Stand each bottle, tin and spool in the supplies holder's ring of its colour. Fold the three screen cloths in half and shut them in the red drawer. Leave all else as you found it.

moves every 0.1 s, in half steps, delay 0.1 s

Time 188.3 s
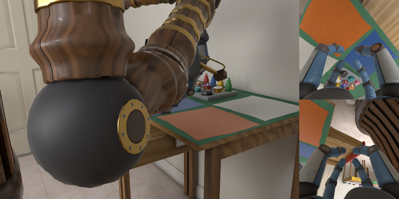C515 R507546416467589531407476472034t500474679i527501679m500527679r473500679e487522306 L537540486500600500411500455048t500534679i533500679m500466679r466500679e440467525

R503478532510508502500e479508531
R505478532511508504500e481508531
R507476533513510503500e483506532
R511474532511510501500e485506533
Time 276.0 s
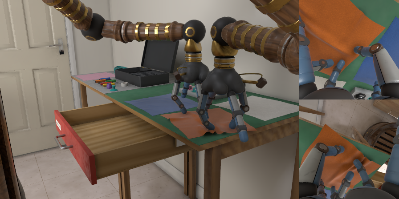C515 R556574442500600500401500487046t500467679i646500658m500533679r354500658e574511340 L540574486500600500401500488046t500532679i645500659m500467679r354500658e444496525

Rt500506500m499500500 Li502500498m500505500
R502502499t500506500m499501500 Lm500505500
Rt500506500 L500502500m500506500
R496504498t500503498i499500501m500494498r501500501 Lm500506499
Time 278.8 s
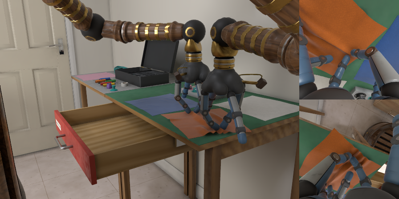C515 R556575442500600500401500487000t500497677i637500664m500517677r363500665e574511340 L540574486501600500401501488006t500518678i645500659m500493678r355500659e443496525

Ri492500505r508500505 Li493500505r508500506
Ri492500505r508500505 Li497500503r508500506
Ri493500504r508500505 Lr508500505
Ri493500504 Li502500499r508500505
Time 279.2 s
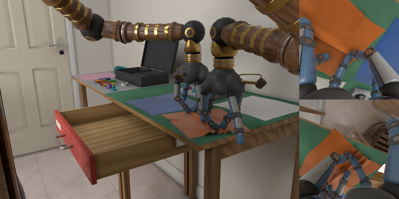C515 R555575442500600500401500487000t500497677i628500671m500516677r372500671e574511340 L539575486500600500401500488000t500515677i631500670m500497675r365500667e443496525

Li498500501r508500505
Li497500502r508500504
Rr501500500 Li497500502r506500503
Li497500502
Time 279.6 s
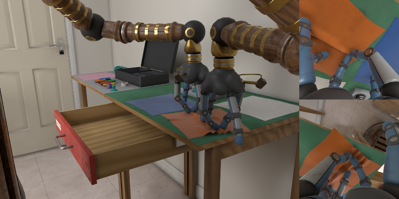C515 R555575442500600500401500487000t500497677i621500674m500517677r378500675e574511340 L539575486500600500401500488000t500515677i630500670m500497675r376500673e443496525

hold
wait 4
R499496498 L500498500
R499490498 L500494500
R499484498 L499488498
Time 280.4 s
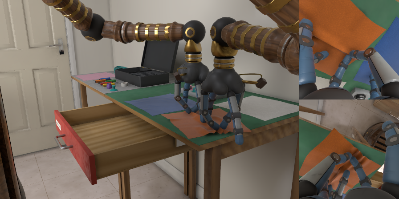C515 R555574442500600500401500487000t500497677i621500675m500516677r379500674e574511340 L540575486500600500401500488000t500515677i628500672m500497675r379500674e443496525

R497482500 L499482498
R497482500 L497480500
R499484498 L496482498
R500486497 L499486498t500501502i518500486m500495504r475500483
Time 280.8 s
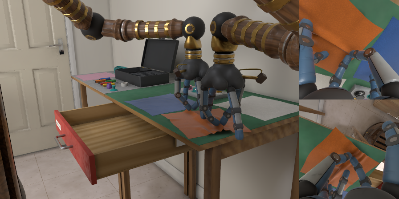C515 R555571442500600500401500487000t500497677i621500675m500516677r379500674e575510340 L540571486500600500401500488000t500515677i628500672m500497675r379500674e443495526

L499492498t500498502m500497504
L499496498
R499498498 Lm500496500r494500495
Lt500505500m500488500
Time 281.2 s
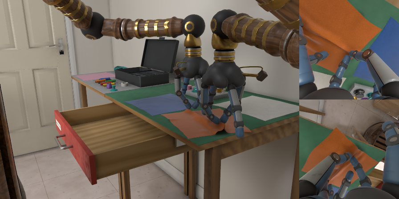C515 R555570442500600500401500487000t500497677i621500675m500516677r379500674e575509340 L540570486500600500401500488000t500513679i645500659m500494679r355500658e443495526

L499500498t500511500m500482501
Lt500515500m500480501
Lt500515500m500482500
Lt500510500
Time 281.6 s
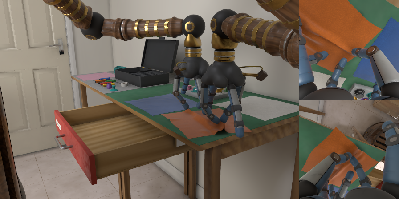C515 R555569442500600500401500487000t500497677i621500675m500516677r379500674e575509340 L540570486500600500401500488031t500526679i645500658m500475679r354500657e443495526

hold
hold
hold
L500500500
hold
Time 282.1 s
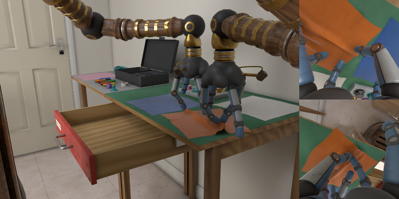C515 R555569442500600500401500487000t500497677i621500675m500516677r379500674e575509340 L540570486500600500401500488047t500533679i645500658m500467679r354500657e443495526

L502502499
L502502499
L502502499
L502502499
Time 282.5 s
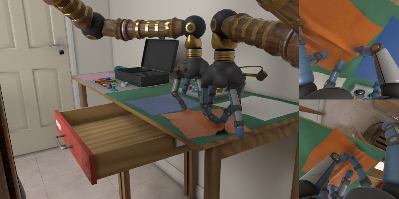C515 R555569442500600500401500487000t500497677i621500675m500516677r379500674e575509340 L540571486500600500401500488047t500533679i645500658m500466679r354500657e444495526

L502504499
L500504500
L499504498
L497504500
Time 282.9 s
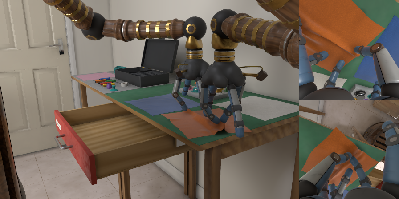C515 R555569442500600500401500487000t500497677i621500675m500516677r379500674e575509340 L541572486500600500401500488047t500533679i645500658m500466679r354500657e444495525

L497504500
L499502498
L499502498
L499502498
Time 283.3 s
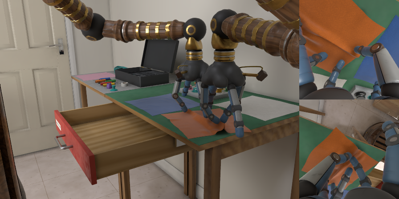C515 R555569442500600500401500487000t500497677i621500675m500516677r379500674e575509340 L541573486500600500401500488047t500533679i645500658m500466679r354500657e444496525

L499502498
hold
L497500500
hold
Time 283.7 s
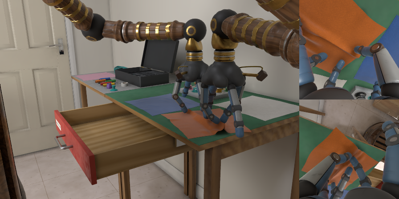C515 R555569442500600500401500487000t500497677i621500675m500516677r379500674e575509340 L541573486500600500401500488047t500533679i645500658m500466679r354500657e444496525

hold
L499502498
L499504498
L499504498
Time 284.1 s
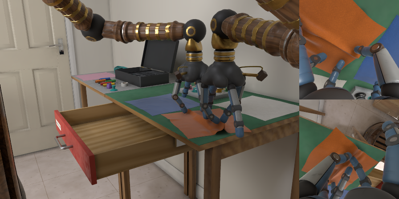C515 R555569442500600500401500487000t500497677i621500675m500516677r379500674e575509340 L541574486500600500401500488047t500533679i645500658m500466679r354500657e444496525

L499504498
L499504498
hold
Lm499500501
L499504498
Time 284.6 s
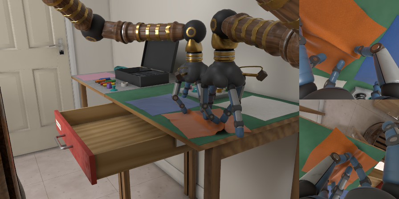C515 R555569442500600500401500487000t500497677i621500675m500516677r379500674e575509340 L541574486500600500401500488047t500534679i645500658m500467679r354500657e444497524

hold
Lt500501501
Lt500498500m499502500
L499506498t500495500m500505500
hold
Lt500499499m500501499
Lt500495498i498500502m500507497r502500502
Lt500494498i492500506m499507497r506500505
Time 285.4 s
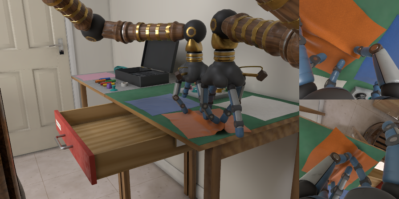C515 R555569442500600500401500487000t500497677i621500675m500516677r379500674e575509340 L541574486500600500401500488043t500532679i645500658m501469679r354500657e444497524

Lr508500506
Lt500496499i492500506r507500506
Li493500505r508500506
Li493500505r508500506
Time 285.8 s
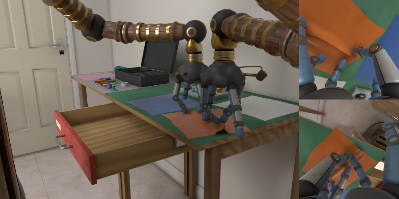C515 R555569442500600500401500487000t500497677i621500675m500516677r379500674e575509340 L540575486499600500401499488034t500529678i636500665m500475676r362500664e444497524

Li493500505r504500503
Li494500504r503500502
L499498498500500500500
hold
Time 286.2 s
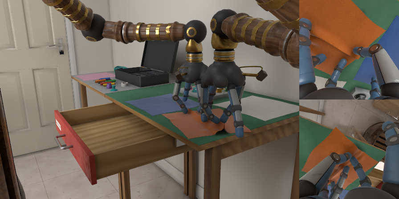C515 R555569442500600500401500487000t500497677i621500675m500516677r379500674e575509340 L540574486499600499401499488034t500529678i628500671m500476676r368500669e444497524

Lt500498499r501500501
Lm500501500r501500501
Lt500499500r501500500
Lr498500498
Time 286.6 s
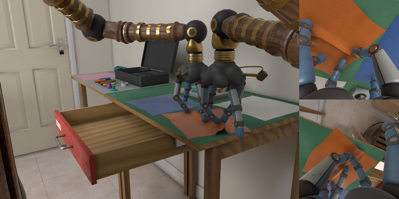C515 R556569442500600500401500487000t500497677i621500675m500516677r379500674e575509340 L540574486499600499401499488030t500526677i627500671m500476676r370500670e444497524

Lt500503502i514500490m500496503r487500490
Lt500498502i519500486m500499503r484500488
Lm500501502
Lt500496500m500503501
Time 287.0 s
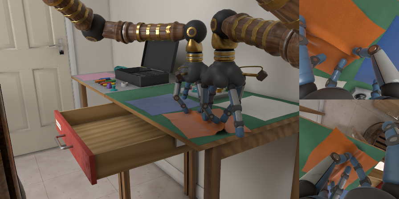C515 R555569442500600500401500487000t500497677i621500675m500516677r379500674e575509340 L540574486499600499401499488032t500526679i642500661m500475679r357500660e444497524

Lt500494500m500505500
Lt500495500m500505500
Lt500495500m500506500
Lt500494499m500501499
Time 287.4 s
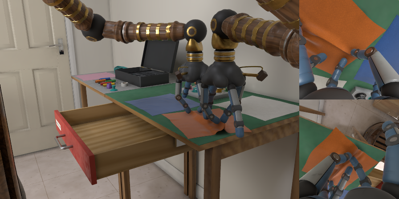C515 R556569442500600500401500487000t500497677i621500675m500516677r379500674e575509340 L541574486499600500401499488023t500519679i646500658m500477680r355500658e444496524

Lt500495500
Lt500495500
Lt500495500
Lt500495500
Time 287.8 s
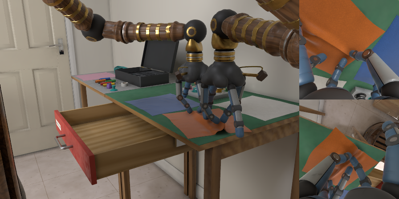C515 R555569442500600500401500487000t500497677i621500675m500516677r379500674e575509340 L541574486499600500401499488016t500513679i646500658m500477679r355500658e444497524

Lt500495500
Lt500495500
Lt500494500
L500502500m500501500
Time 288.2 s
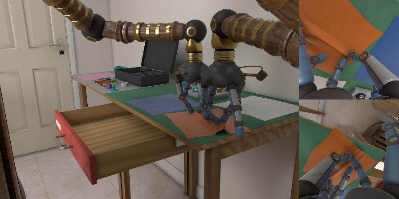C515 R555569442500600500401500487000t500497677i621500675m500516677r379500674e575509340 L540574486499600499401499488011t500508679i646500658m500477679r355500658e444497524

Lt500495497i496500503m500507497r502500501
Lt500495496i493500506m500508497r505500504
Lt500499500i501500499m500502501r499500499
Lt500503502m500501502
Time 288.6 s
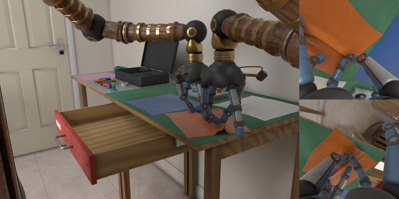C515 R555569442500600500401500487000t500497677i621500675m500516677r379500674e575509340 L540575486499600499401499488000t500502677i642500660m500483677r357500660e444497524

Lm500502502
Lm500503501
Lm500504500
Lm500505500
L496498498t500499500m500501500
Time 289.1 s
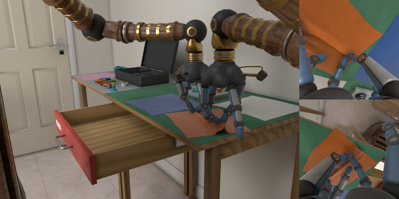C515 R555569442500600500401500487000t500497677i621500675m500516677r379500674e575509340 L541574486499600500401499488000t500505679i646500658m500485679r355500658e444496524

L496496498t500495498i498500502m500506497r501500501
L497490500t500491497i493500506m500510494r507500505
L499484498i492500506r508500506
L499484498i492500506r508500506
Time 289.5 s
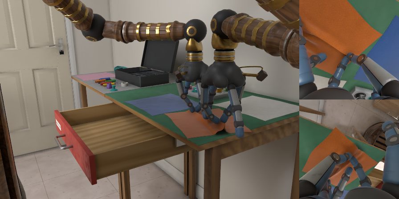C515 R555569442500600500401500487000t500497677i621500675m500516677r379500674e575509340 L540573486499600499401499488000t500502679i643500660m500488679r357500660e444496525

L499484498i492500506r508500506
L499486498i492500505r508500505
L499488498i492500505r508500505
L499492498t500497496i492500505r508500505
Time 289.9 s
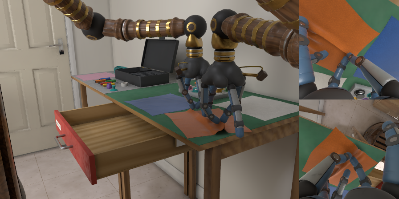C515 R555569442500600500401500487000t500497677i621500675m500516677r379500674e575509340 L540570486499600500401499488000t500502680i633500668m500487679r368500668e444495525

Li492500505r508500505
Lt500498496i491500505m500508495r509500505
Lt500500498i495500503m500503498r505500503
Li501500499r498500499
